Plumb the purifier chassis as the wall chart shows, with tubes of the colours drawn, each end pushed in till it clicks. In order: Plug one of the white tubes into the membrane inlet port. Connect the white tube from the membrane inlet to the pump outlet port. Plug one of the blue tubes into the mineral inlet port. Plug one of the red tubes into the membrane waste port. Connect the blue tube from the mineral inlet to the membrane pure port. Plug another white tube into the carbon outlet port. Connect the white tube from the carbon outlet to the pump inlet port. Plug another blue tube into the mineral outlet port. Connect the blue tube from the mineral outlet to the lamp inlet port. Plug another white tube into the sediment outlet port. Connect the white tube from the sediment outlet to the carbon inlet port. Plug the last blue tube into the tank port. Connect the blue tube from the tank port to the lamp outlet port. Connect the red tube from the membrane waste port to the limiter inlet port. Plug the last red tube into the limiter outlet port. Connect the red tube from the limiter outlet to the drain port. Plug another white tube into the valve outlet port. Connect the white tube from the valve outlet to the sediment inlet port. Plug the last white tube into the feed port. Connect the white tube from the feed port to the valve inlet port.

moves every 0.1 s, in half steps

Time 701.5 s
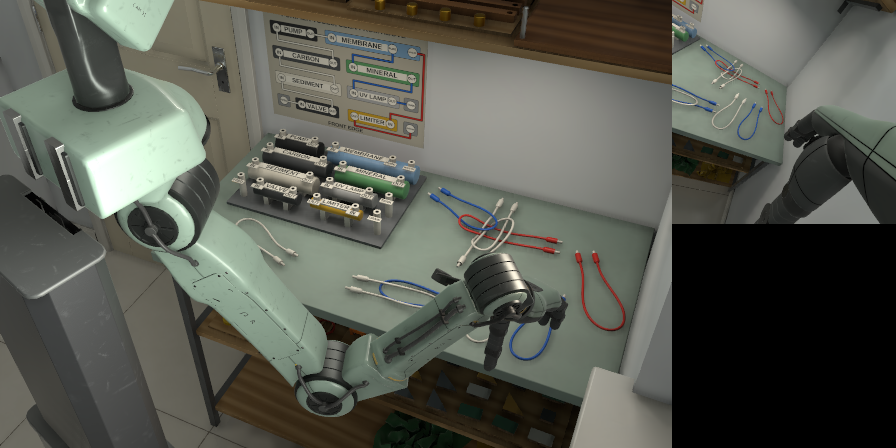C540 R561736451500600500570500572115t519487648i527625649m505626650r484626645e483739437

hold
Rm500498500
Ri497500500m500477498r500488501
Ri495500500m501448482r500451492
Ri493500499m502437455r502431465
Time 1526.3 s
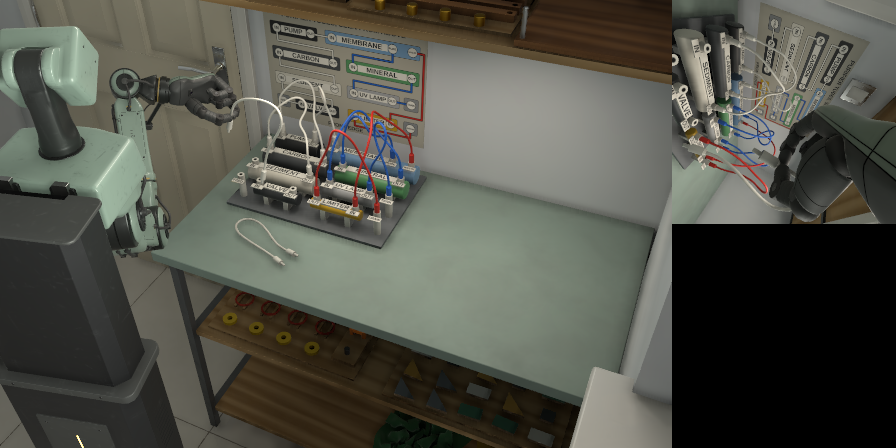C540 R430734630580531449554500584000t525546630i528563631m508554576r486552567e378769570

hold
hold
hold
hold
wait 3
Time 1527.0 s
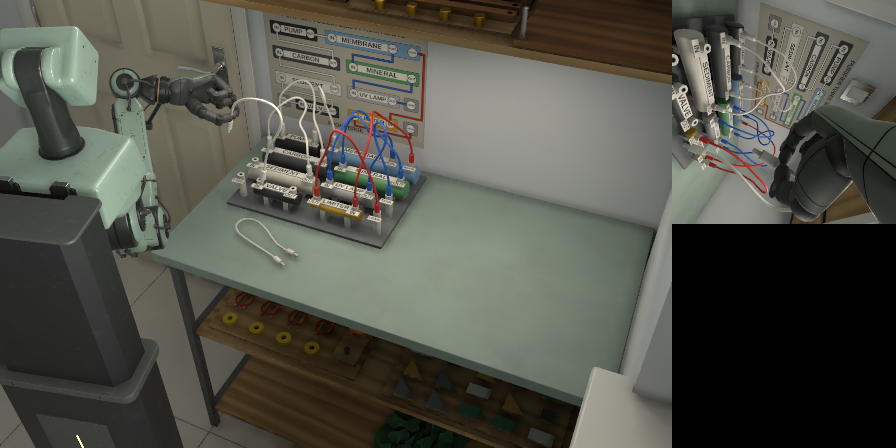C540 R430734630580531449554500584000t525546630i528563631m508554576r486552567e378769570

hold
hold
hold
R508504496
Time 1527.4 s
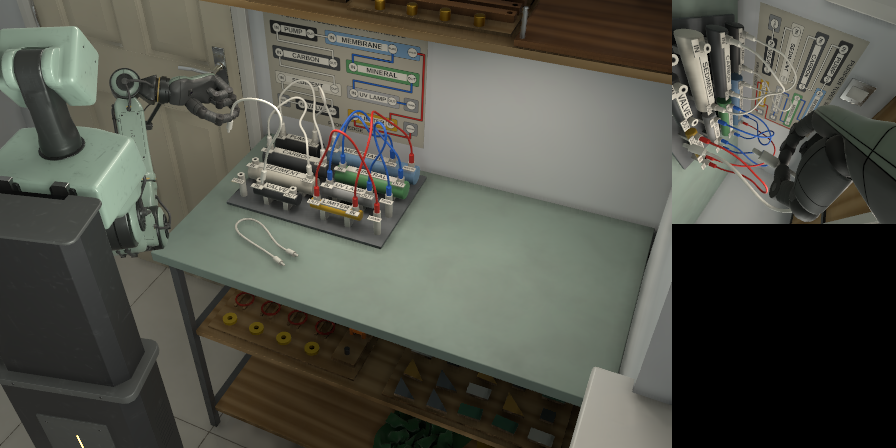C540 R430734630580531449554500584000t525546630i528563631m508554576r486552567e378769570

R513506492500502500500
R518508491499504502500
R520510490501502503500
R523514489501502503500
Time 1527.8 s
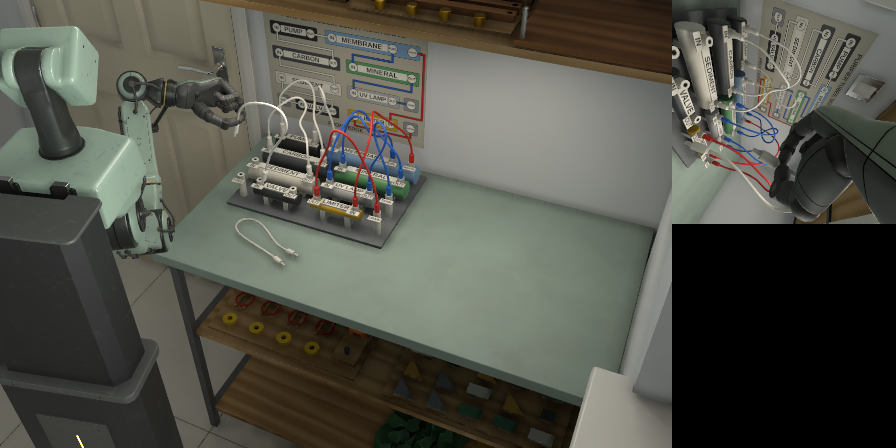C540 R434736628579532447555501583000t525546630i528563631m508554576r486552567e380771569

R526516486501504504500
R529520484501504504500
R533524484501504504500
R538526481501506504500
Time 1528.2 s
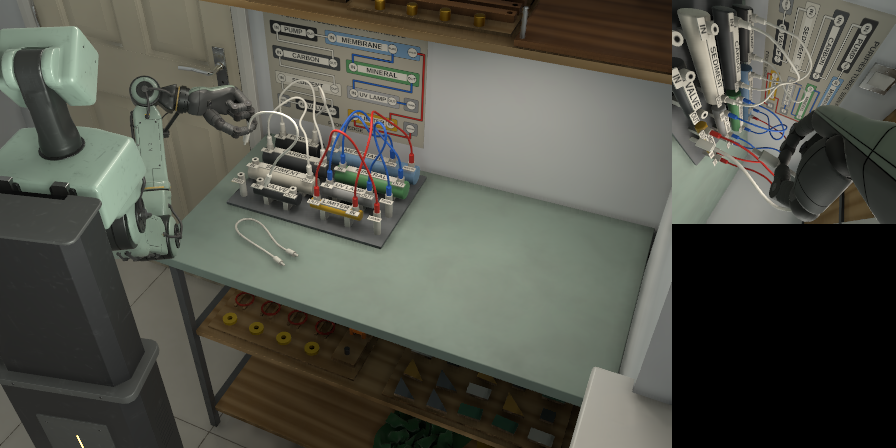C540 R440741624576535445558502581000t525546630i528563631m508554576r486552567e384773567

R539528479502506505500
R539534479502506507500
R538536481500506506500
R537538483500506506500
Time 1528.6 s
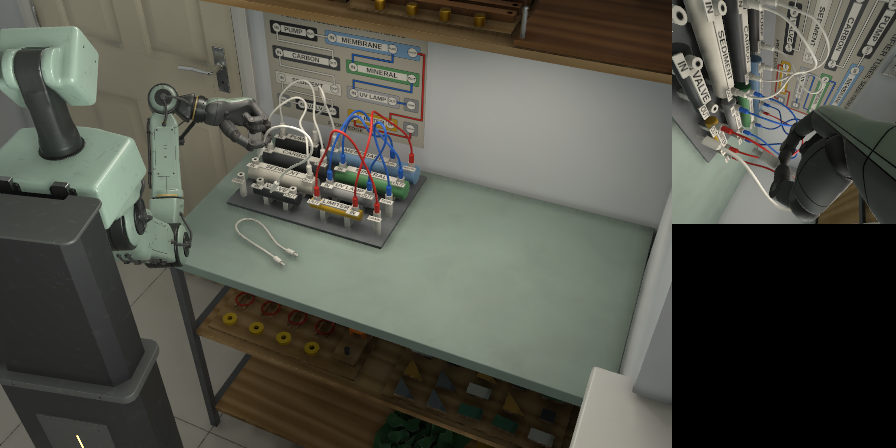C540 R449749620571539442562505579000t525546630i528563631m508554576r486552567e389776564

R535540485502504505500
R530542487502504505500t499514492i500488492
R525544488501506504500t499512493i499489493
R522548491501504504500
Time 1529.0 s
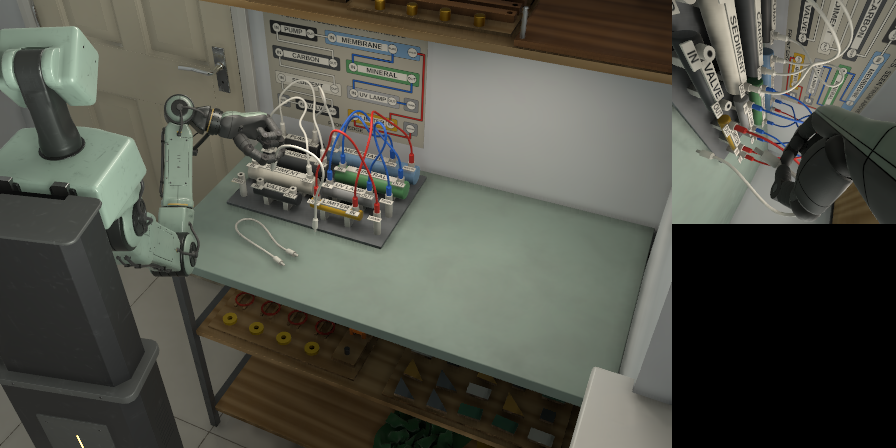C540 R455758617567542439565506576000t524546629i527563631m508554576r486552567e393780560

R521550494501504504500
R517552500501504504500
R513552506502504505500t499514492i499488492
R513548517501504504500t499513493i499489493
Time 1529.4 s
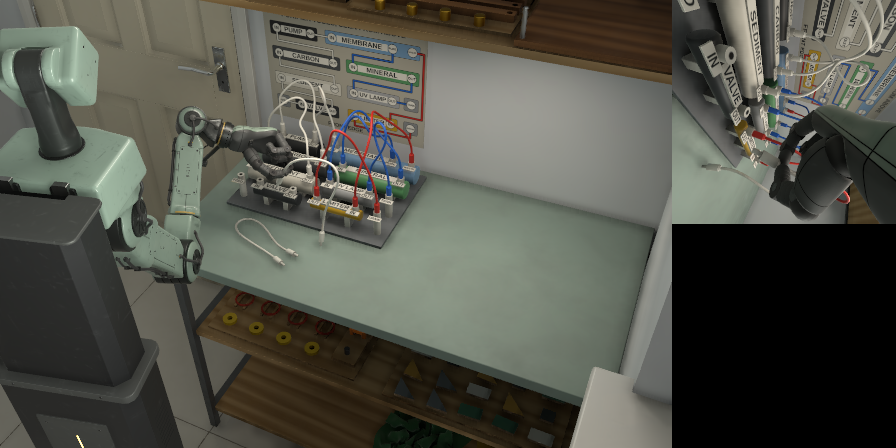C540 R459770617564545437567508574000t525546629i528563631m508554576r486552567e395782556

R516540527501502504500t499514492i499488492
R520528534
R521518537501500503500t500516490i501485490
R520510534t500518489i501483489
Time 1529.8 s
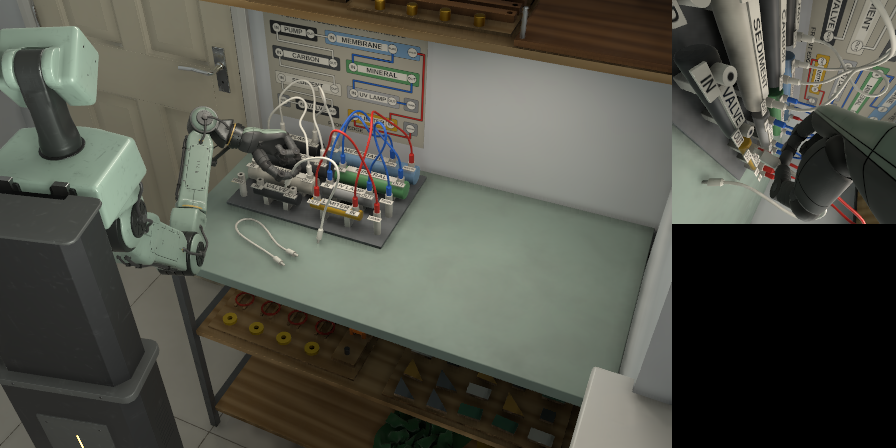C540 R463776625562546436568510573000t524546629i526563631m508554576r486552567e398779560

R516506529502500501500t501521487i502481487
R511504523t502522485i504480485
R507504515t502522486i504480486
R504502508t501518489i503484489m500501498r500501499
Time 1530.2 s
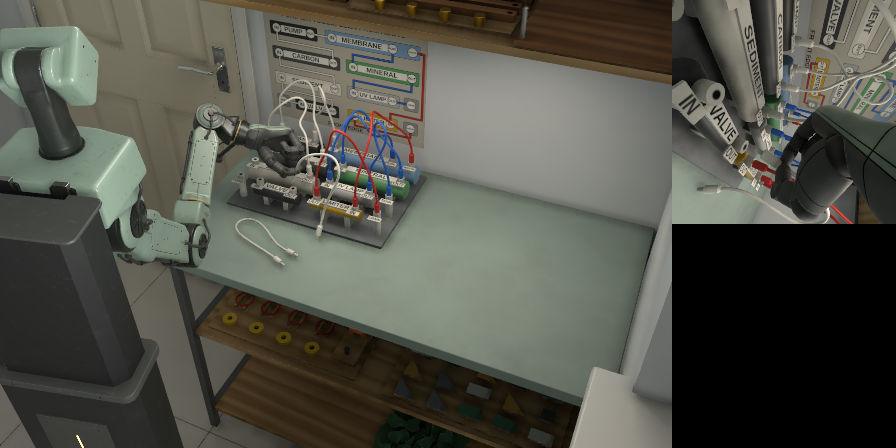C540 R465777629562546437568509573000t524546629i525562631m508554576r486552567e399776563

Rt500514492i502487492r500501498
Rt500512494i502489494r500501499
Rm500500501
Rt500512493r500499501
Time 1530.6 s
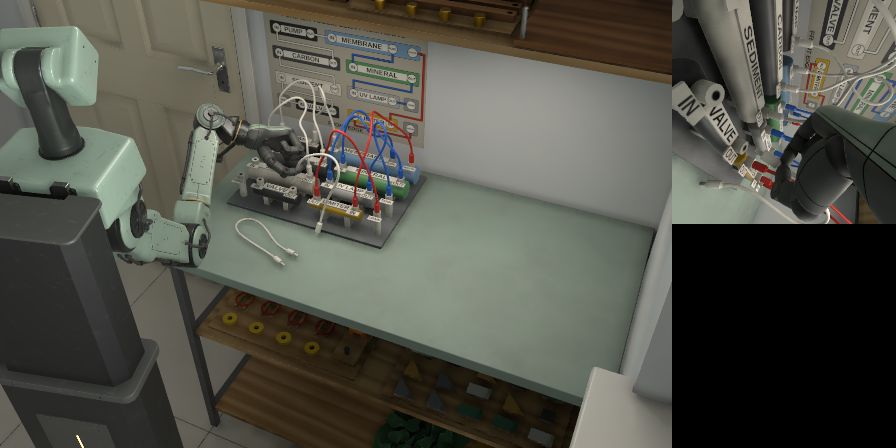C540 R465777629562547437568509573000t524546630i525563631m508555575r486553566e399776563

hold
hold
hold
hold
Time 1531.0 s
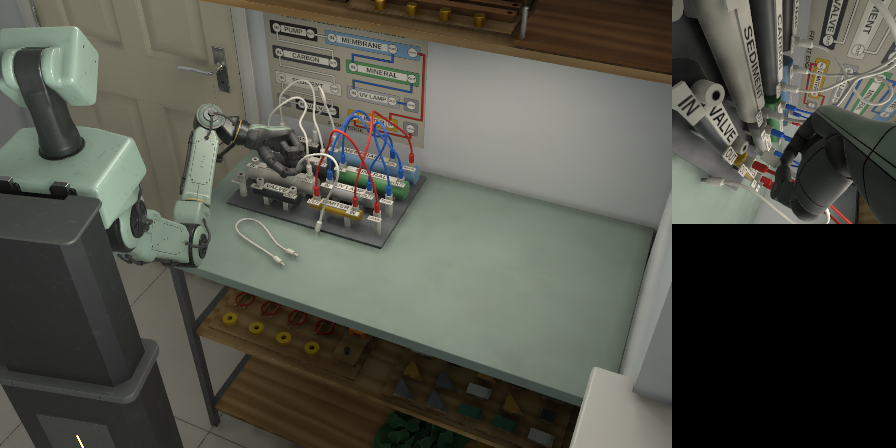C540 R465777629562547437568509573000t524546629i525563631m508555575r486552567e399776563

hold
hold
R501506498
R499512497
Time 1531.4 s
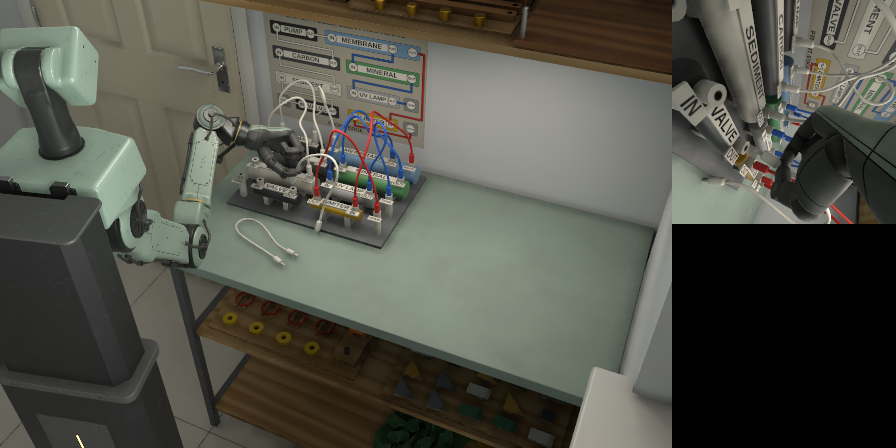C540 R465778629562547437568509573000t524546629i525563631m508555575r486552567e399776563

R499514497
R497510501
R497506501
R500504500
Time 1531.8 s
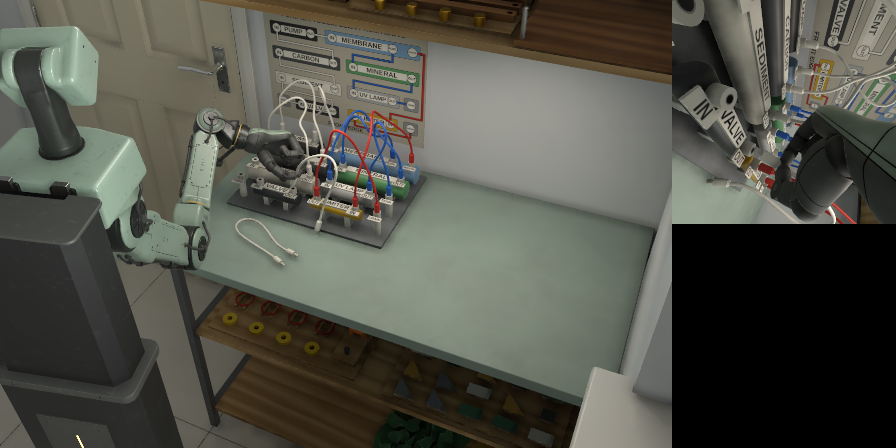C540 R465780629562547437568509573000t524546629i525563631m508555575r486552567e399777562

R505504498
R508504496
R506502496
R506502496
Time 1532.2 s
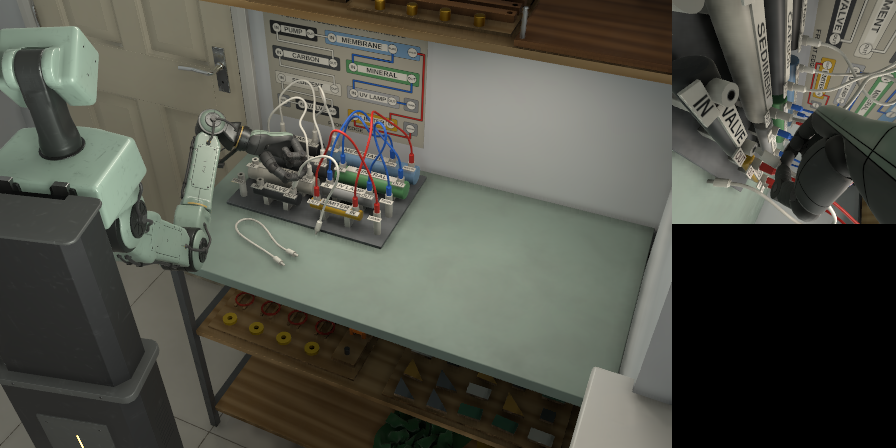C540 R466781628562547437568509573000t524546629i525563631m508555575r486552567e399778562

R505502498
R503502497
R501502498
R500502500
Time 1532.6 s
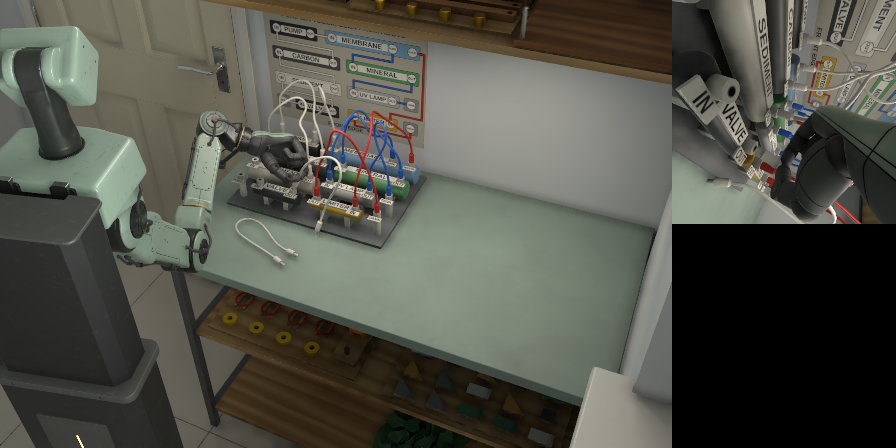C540 R467781628562547437568509573000t524546629i525563631m508555575r486552567e400778561

hold
hold
hold
hold
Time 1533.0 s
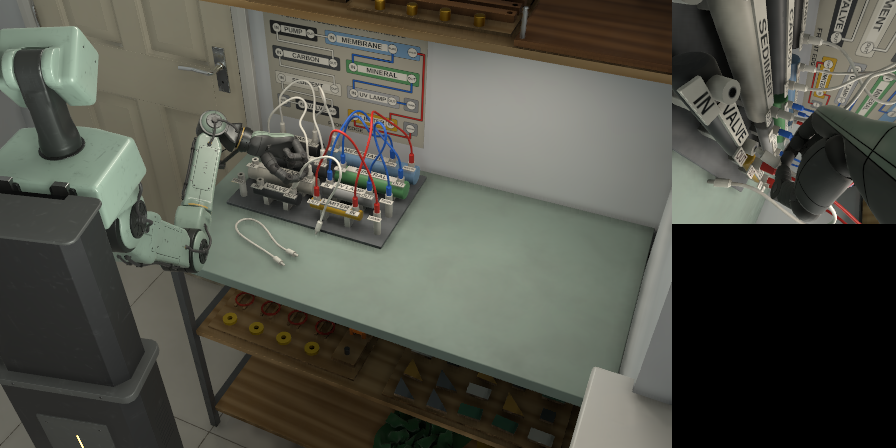C540 R467781628562547437568509573000t524546629i525563631m508555575r486552567e400778561

hold
hold
hold
hold
hold
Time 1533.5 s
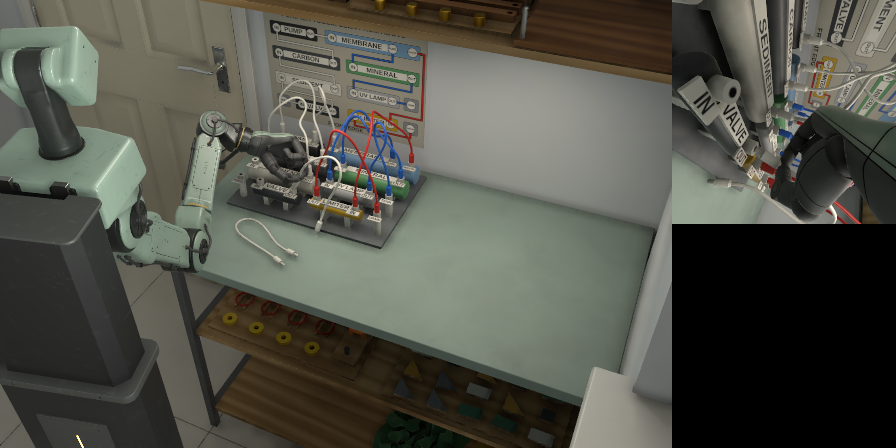C540 R467781628562547437568509573000t524546629i525563631m508555575r486552567e400778561

hold
hold
hold
hold
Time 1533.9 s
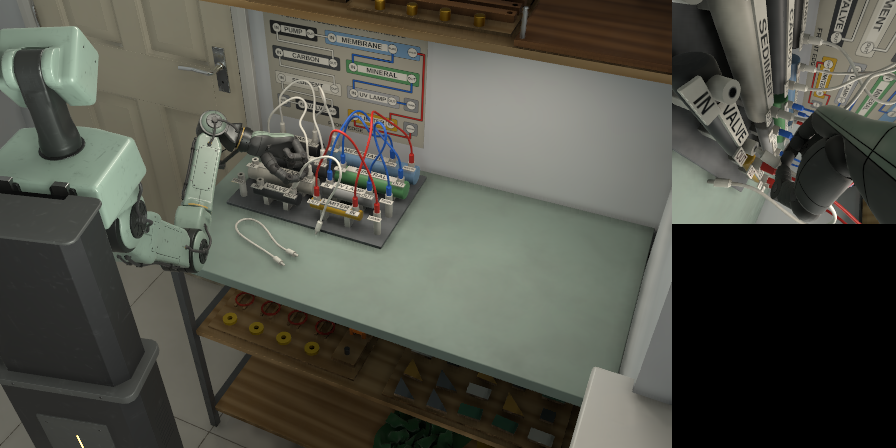C540 R467781628562547437568509573000t524546629i525563631m508555575r486552567e400778561

hold
hold
hold
hold
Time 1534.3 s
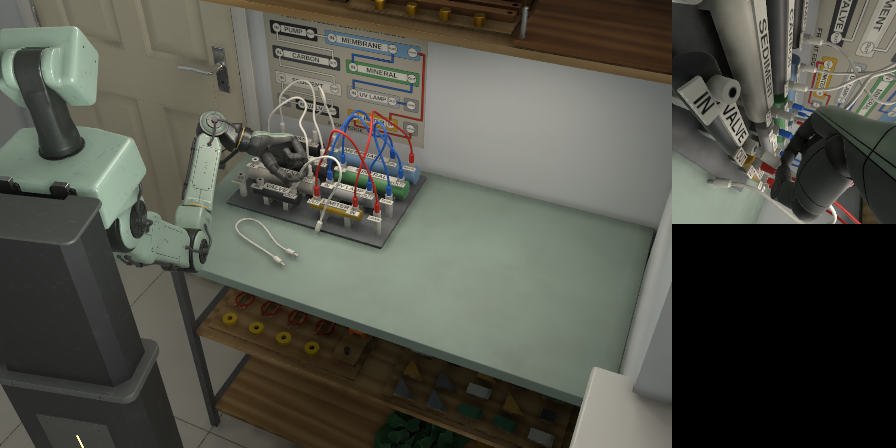C540 R467781628562547437568509573000t524546629i525563631m508555575r486552567e400778561

hold
hold
hold
hold
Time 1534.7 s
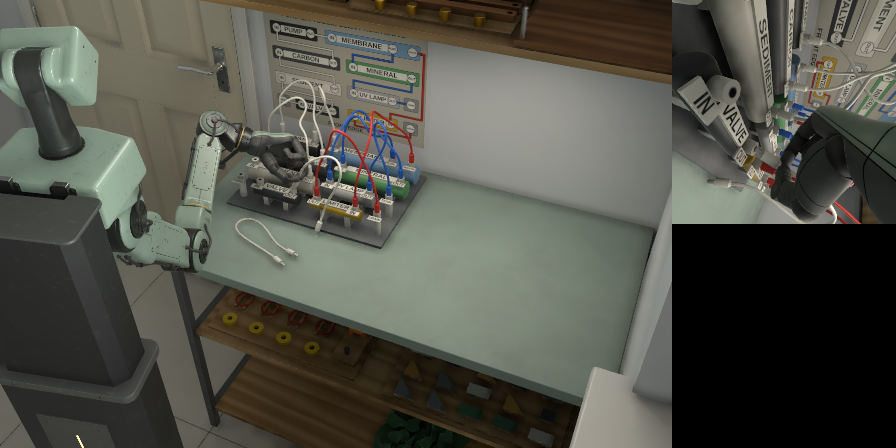C540 R467781628562547437568509573000t524546629i525563631m508555575r486552567e400778561

hold
hold
hold
hold
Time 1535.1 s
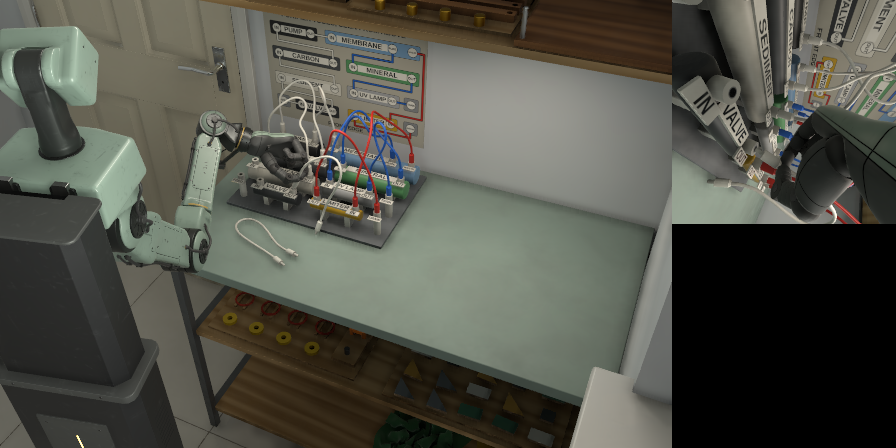C540 R467781628562547437568509573000t524546629i525563631m508555575r486552567e400778561

hold
hold
hold
hold
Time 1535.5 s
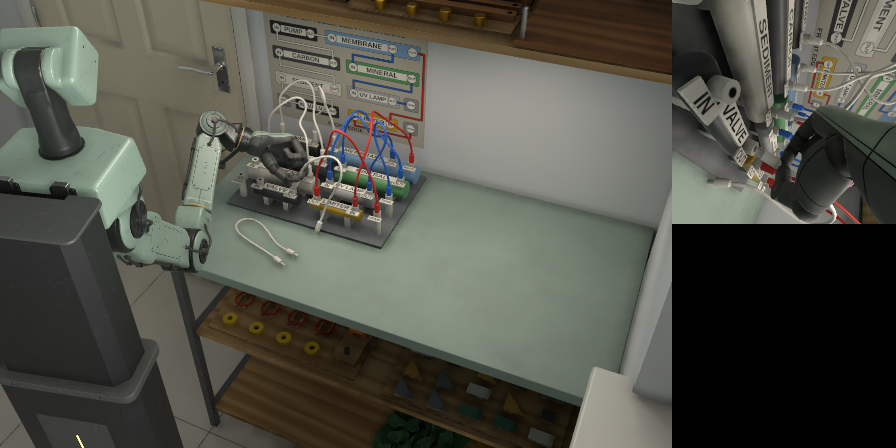C540 R467781628562547437568509573000t523546629i525563631m508555575r486552567e400778561

hold
hold
hold
hold
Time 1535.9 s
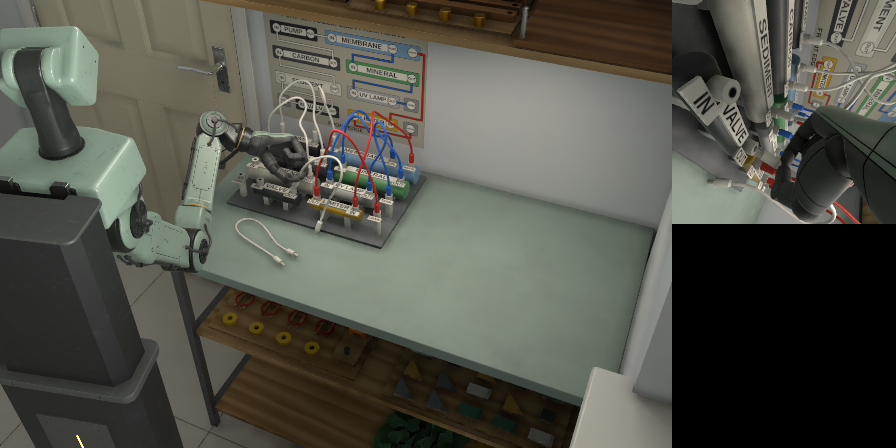C540 R467781628562547437568509573000t523546629i525563631m508555575r486552567e400778561

hold
hold
hold
R500500500
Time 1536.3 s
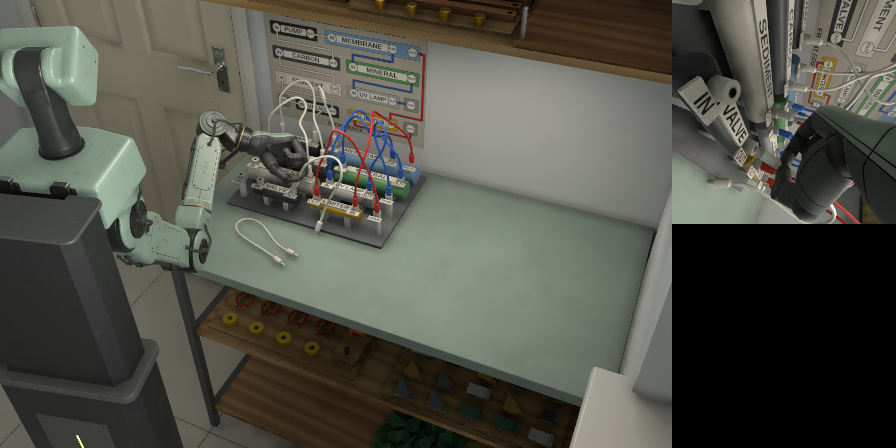C540 R467781628562547437568509573000t523546629i525563631m508555575r486552567e400778561

hold
hold
hold
hold
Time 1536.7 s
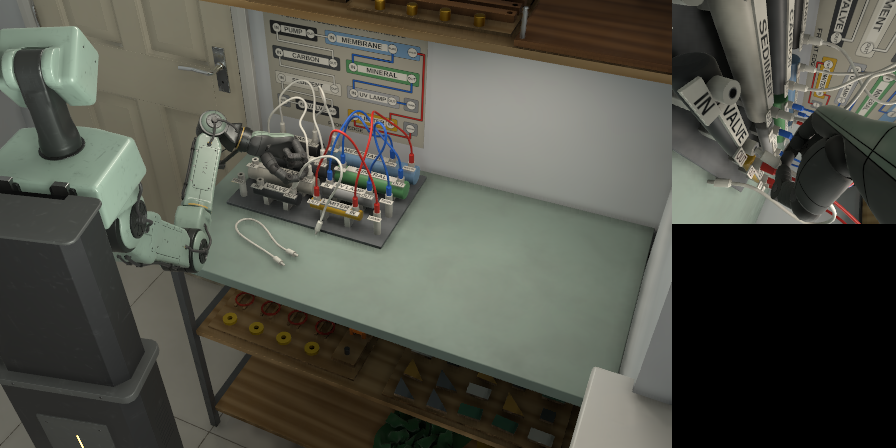C540 R467781628562547437568509573000t523546629i525563631m508555575r486552567e400778561

hold
hold
hold
hold
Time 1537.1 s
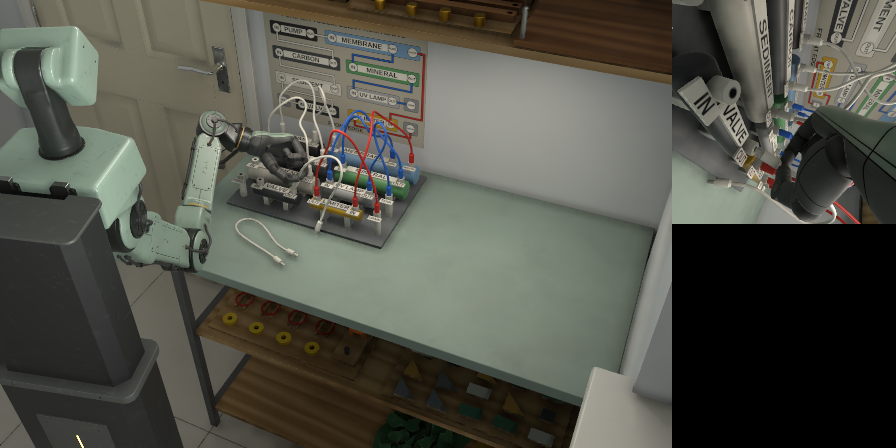C540 R467781628562547437568509573000t523546629i525563631m508555575r486552567e400778561

hold
hold
hold
hold
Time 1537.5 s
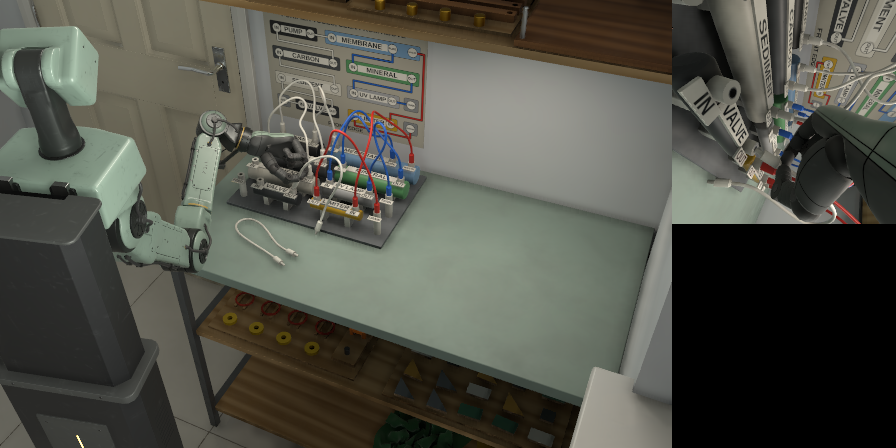C540 R467781628562547437568509573000t523546629i525563631m508555575r486552567e400778561

hold
hold
hold
hold
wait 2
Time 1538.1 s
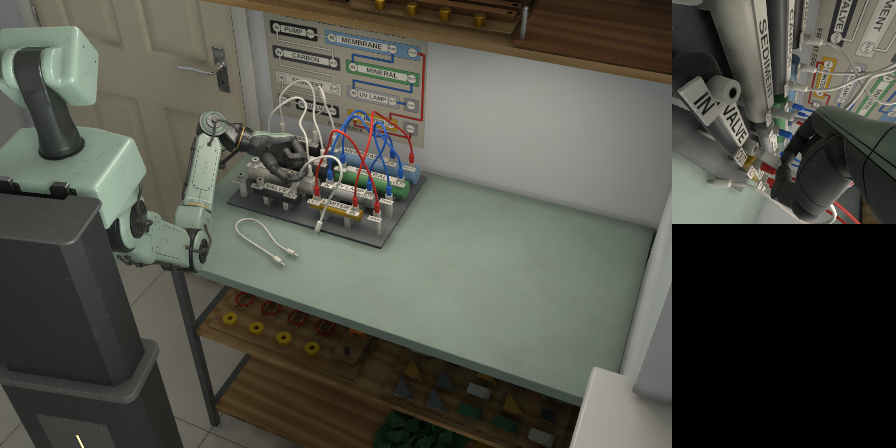C540 R467781628562547437568509573000t523546629i525563631m508555575r486552567e400778561

hold
hold
hold
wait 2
R495500502493502489500
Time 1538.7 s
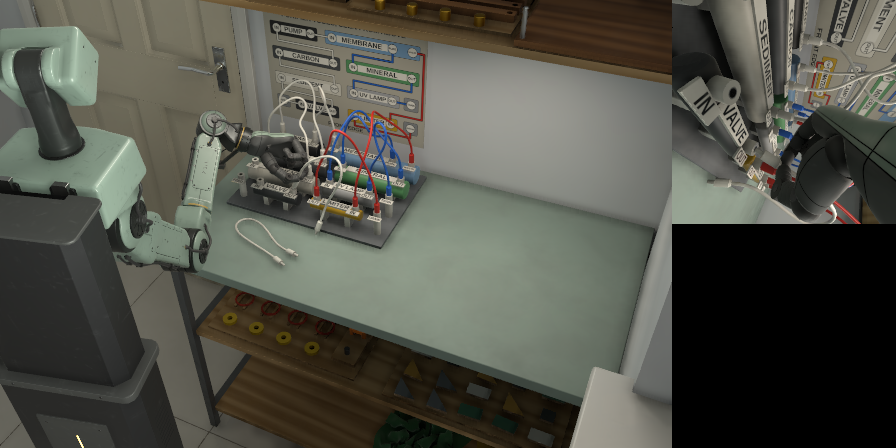C540 R467781628562546436568509573000t523546629i525563631m508555575r486552567e400778561

R487500506488502479500
R484500509486502474500
R485500507486502474500
R487502506486502474500t501515492i503486491
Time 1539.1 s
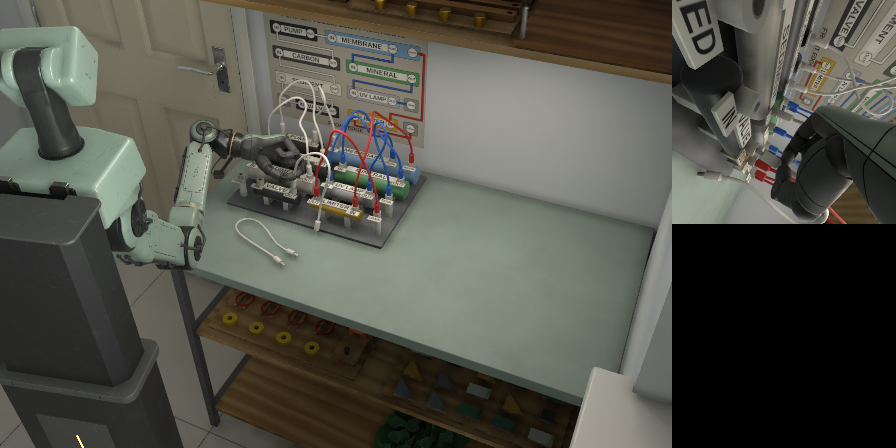C540 R464780629568526431571503571000t523546629i525563631m508555575r486552567e396777562

R489502507488502479500t501517490i503484489
R492502506500502494500t502519489i504482488
R497500503510502508500t502521487i504480486
R499500502516500516500t503523485i505478484
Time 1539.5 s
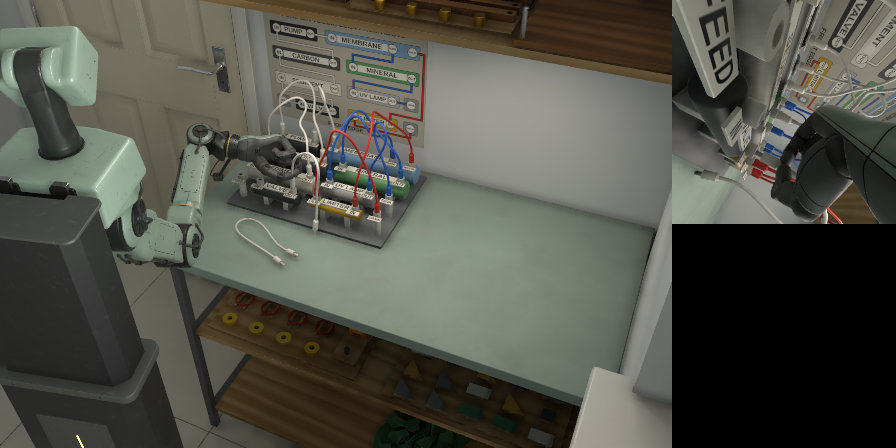C540 R462780630567526431572500570000t523547629i525563631m508555575r486552567e395776564

R499500502517500518500t503524484i505477483
R497500501517500518500t503522486i505479485
R497500503518500517500t503524484i505478483
R497500503511500510500
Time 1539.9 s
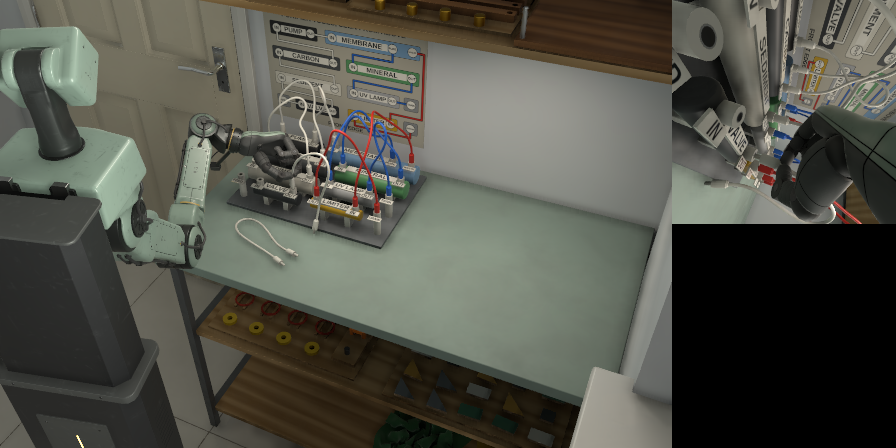C540 R462781630563543435571501570000t523547629i525562631m508555575r486552567e396777563

hold
hold
Ri505478483
Rt503524484
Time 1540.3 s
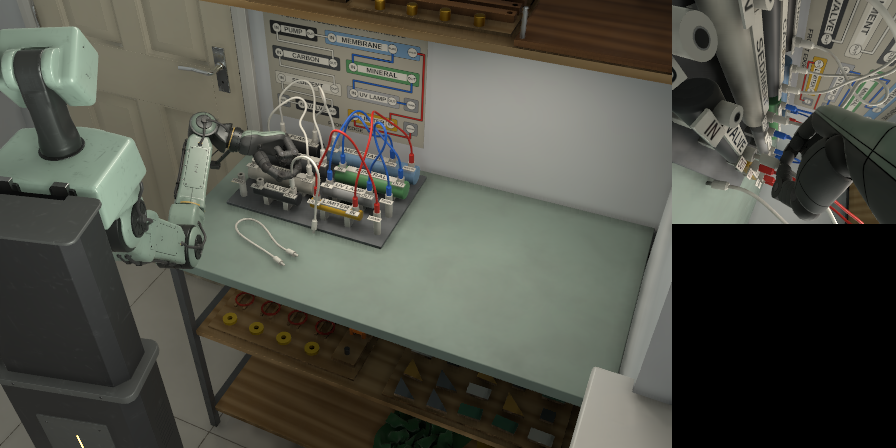C540 R462781630563543435571501570000t523547629i525562631m508555575r486552567e397777563

hold
R499502504
hold
hold
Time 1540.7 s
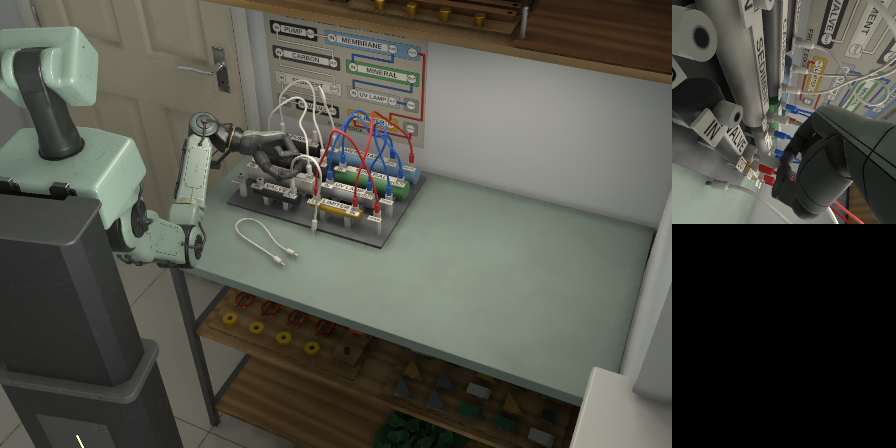C540 R462781630563543435571501570000t523548629i525562631m508555575r486552567e397777563

hold
hold
hold
R499510502
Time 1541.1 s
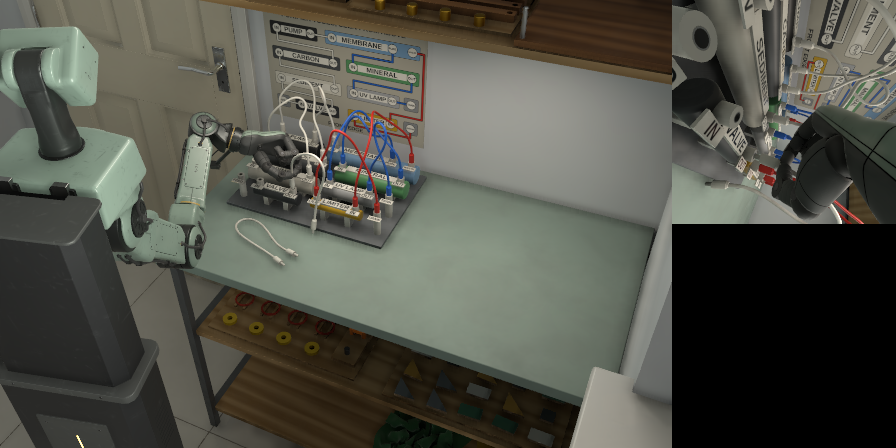C540 R462781630563543435571501570000t523548629i525563631m508555575r486552567e397777563

R497516503
R497522503
R499526504
R501528503
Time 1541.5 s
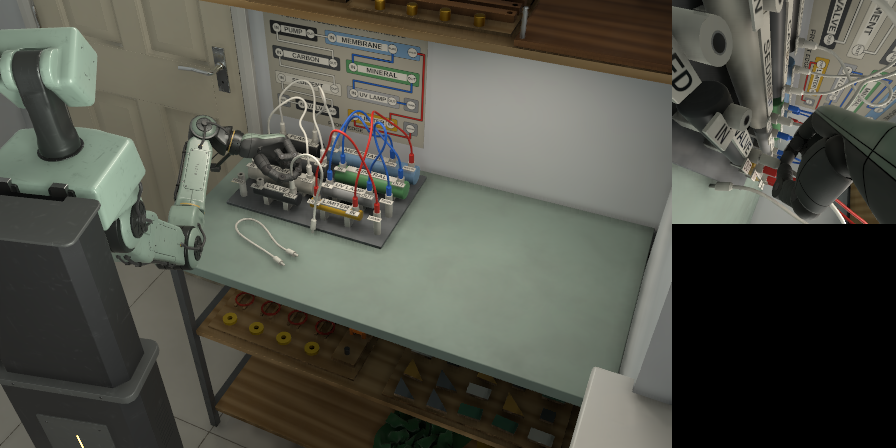C540 R462783630563544436572500570000t523548629i525563631m508555575r486552567e397777563

R501528503
R499526504
R496528505
R496530507
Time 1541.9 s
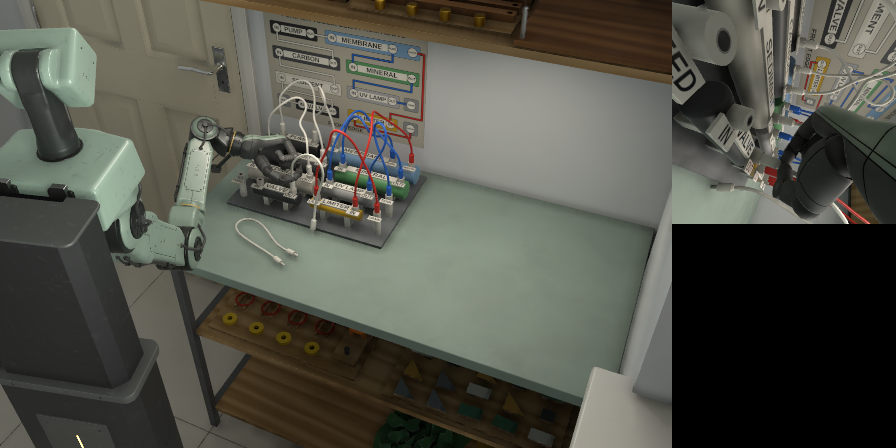C540 R462783630563544436572500570000t522548629i525563631m508555575r486552567e397777562

R495532509
R496532507
R496530505
R498520506
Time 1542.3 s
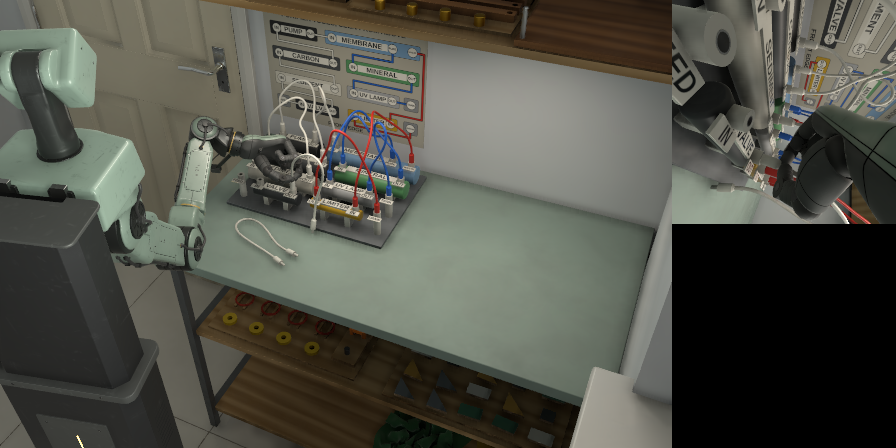C540 R462784630563544436572500570000t522548629i525563631m508555575r486552567e397777562

R496512505
R496506505
R496502505
R496502505
hold
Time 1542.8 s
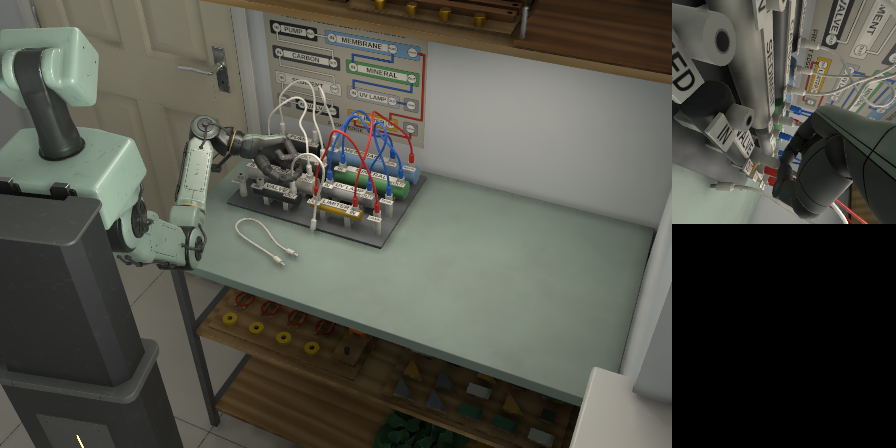C540 R462783630563543435571501570000t522548629i525563631m508555575r486552567e397777562

hold
Rt503520487i504480485m500499502r500500501
Rt502507494i502493493m500500502r501498505
Rt500492500i499509498m500500509r501499506
Rt500487500i498515499m500498513r501497509
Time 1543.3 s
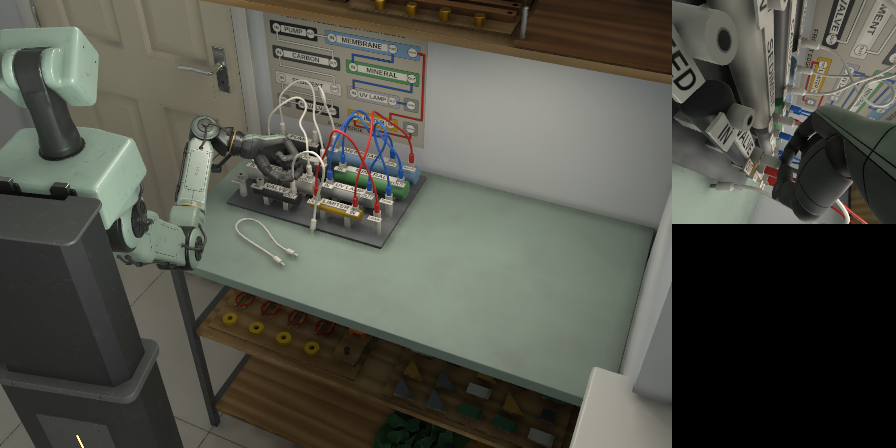C540 R462784630563543435571501570000t522544628i525568630m508554582r487550572e397777562

Rt500485501i497515500m500498510r500498508
Rt500491501i499508501m500499505
Rt500498500i500502500
Ri500499500
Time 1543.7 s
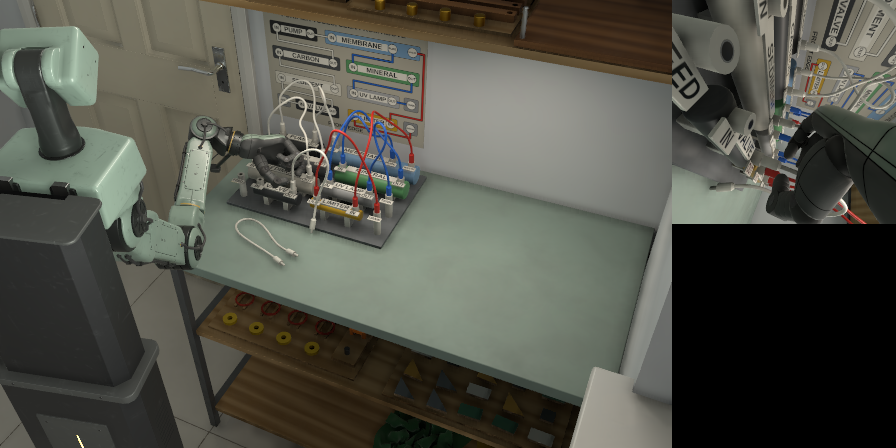C540 R462784631563543436571501570013t522534629i523579630m508552589r487548579e396777563

hold
hold
R497498501
R494496504
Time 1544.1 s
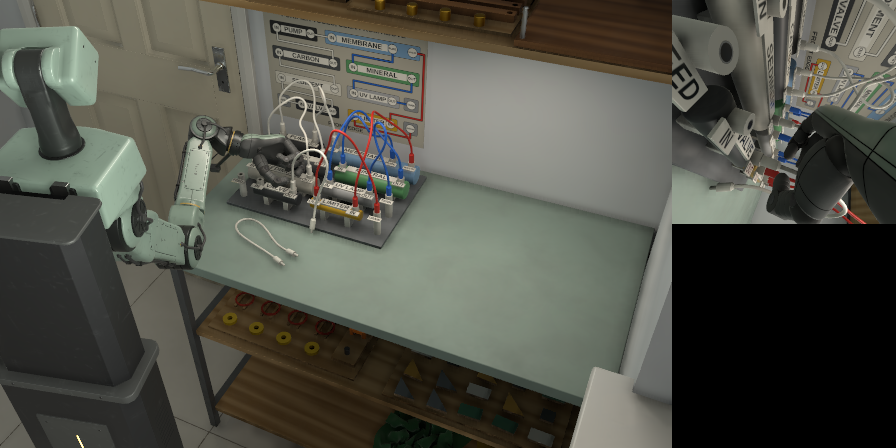C540 R462783631563543436571501570012t522534629i523579630m508552589r487548579e396777563

R491492508499498502500
R488490511499498504500
R485488512497496508500
R485486512498492512500
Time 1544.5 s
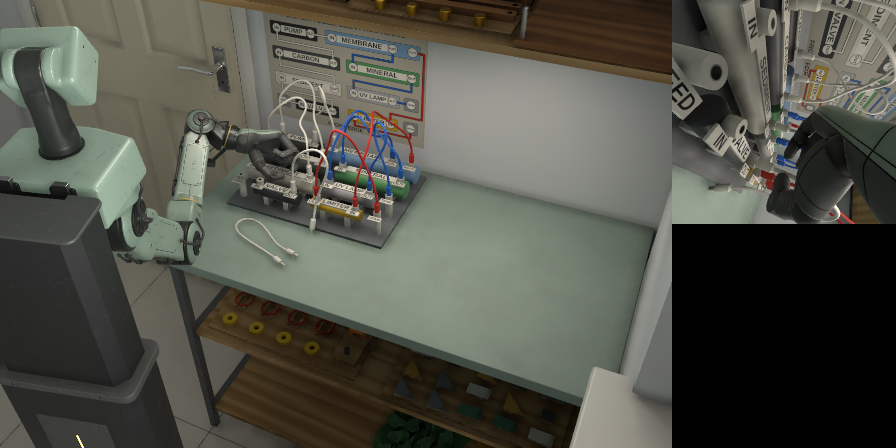C540 R459781633563545437569505572012t522534629i523579630m508552589r487548579e396775565

R484486509497486514500
R484486505496482518500
R483488500493480521500
R487490495493476521500
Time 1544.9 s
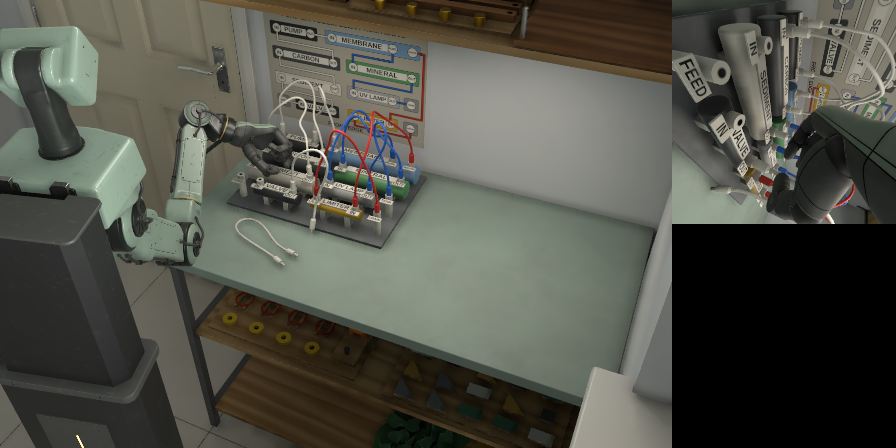C540 R455778635565552444557517581012t522534629i523579630m508552589r487548579e396776564

R492494491495472521500
R494496487495472521500
R496496486495472520500
R498500482495470520500
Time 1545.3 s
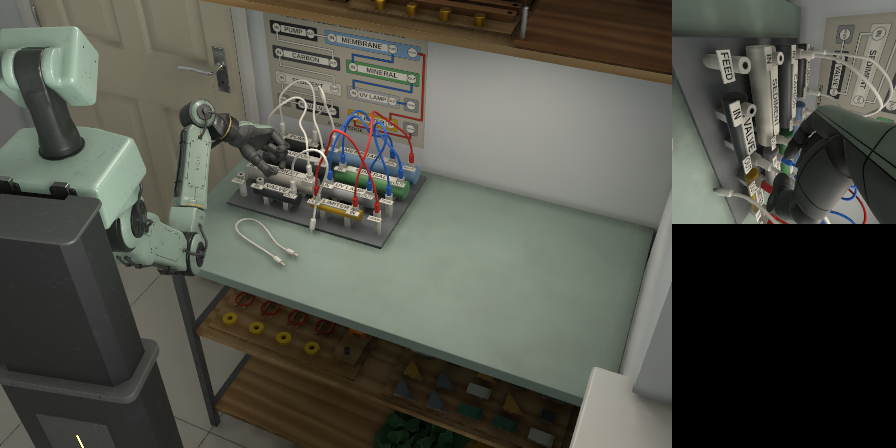C540 R454778632568560457534527590012t522534629i523579630m508552589r487548579e398779560

R500502481496468518500
R500502481497468516500
R503502480497468514500
R503504478497468514500
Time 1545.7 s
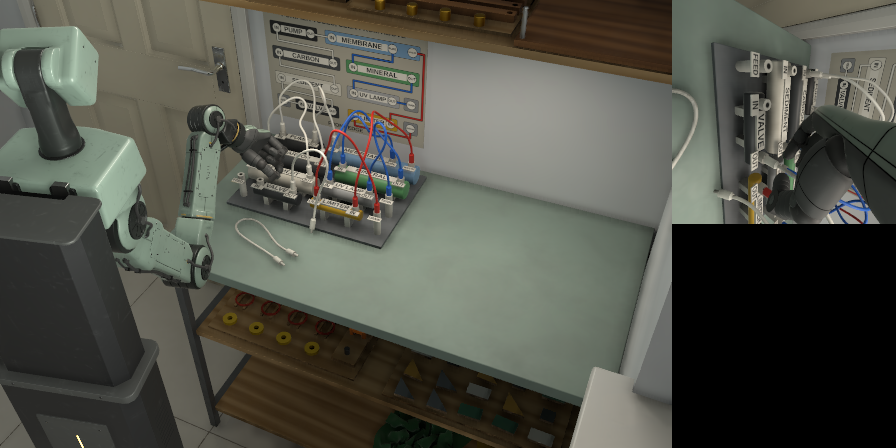C540 R454779629569567473506531595012t522534629i523579630m508552589r487548579e401783554

R505506479500468513500
R505506479501466511500
R506506477502466511500
R508508475502466511500
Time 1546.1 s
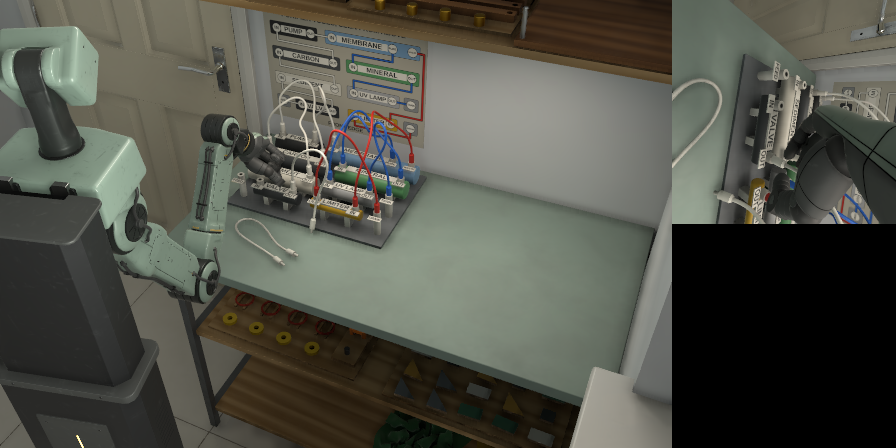C540 R455780625568573493478530593012t522534629i523578630m508552589r487548579e406787547

R508508475503466510500
R508508475503466510500
R510508476506466508500
R511510474508466507500
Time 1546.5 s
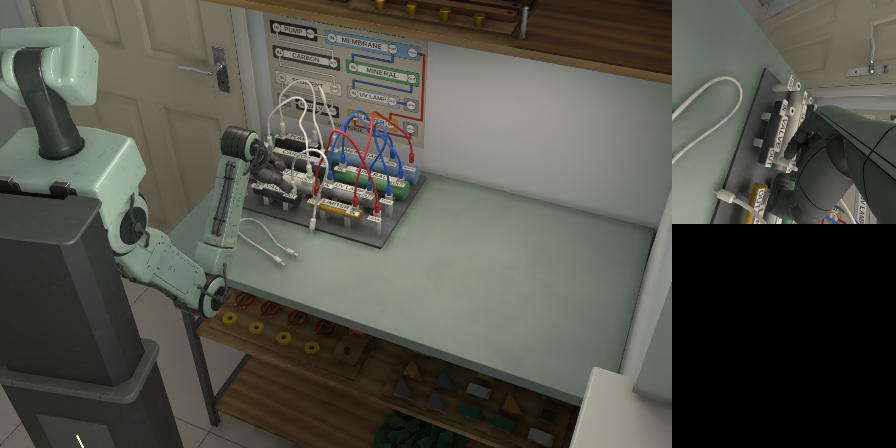C540 R456782620563576513453524585012t522534629i523578630m508552589r487548579e410790539

R511510474508466507500
R514510473510466508500
R515512474513468506500
R515514474513468506500
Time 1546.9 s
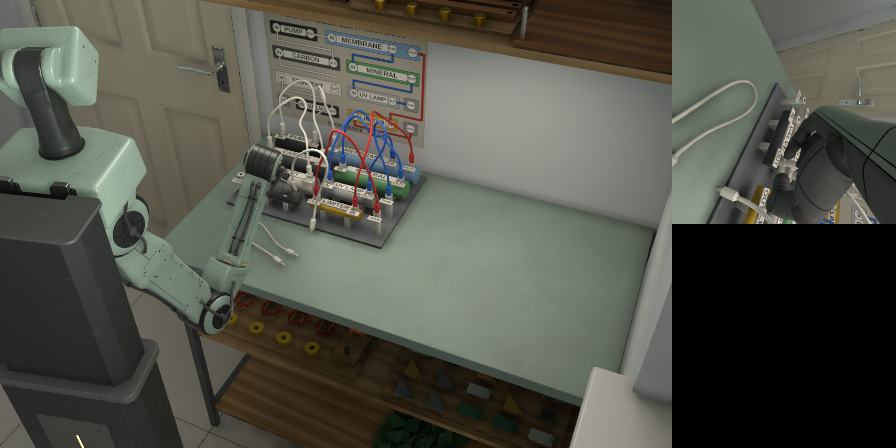C540 R459784615553577535431515571012t522534629i523578630m508552589r487548579e414793530

R516514472513468505500
R516514472515468505500
R518514472520470505500
R520516473521472505500
